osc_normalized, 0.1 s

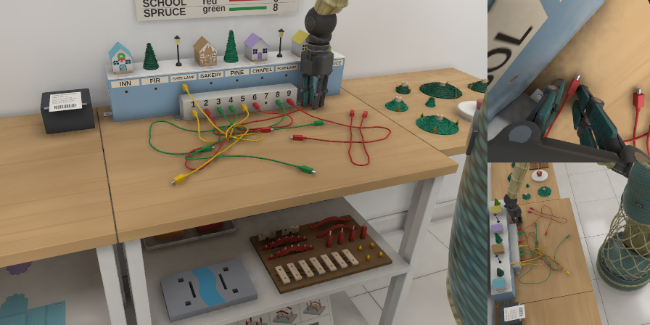R 600 -699 819, -2 1 -100, -97 23 2, 26. Camera 226 452 1299, 40 -76 -51, -88 -48 2

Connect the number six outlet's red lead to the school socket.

[0.001, 0.001, 0.000, 0.000, 0.000, 0.000, 0.54]
